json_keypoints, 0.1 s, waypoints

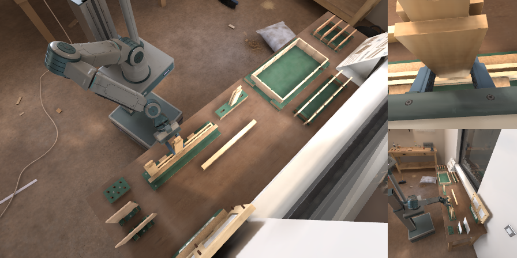R 553 -242 140, 70 -16 -69, -22 -98 0, 45. Base. Camera 740 -457 1041, -19 35 -92, 81 59 5
{"arm": {"points": [468.8, -223.6, 223.5, 560.2, -210.9, 140.2, 546.0, -273.9, 140.0]}, "base": [0.0, 0.0, 0.000]}

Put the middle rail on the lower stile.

{"arm": {"points": [469.0, -223.7, 203.6, 559.1, -215.9, 120.2, 547.1, -268.9, 120.0]}, "base": [-0.8, 0.0, 0.000]}
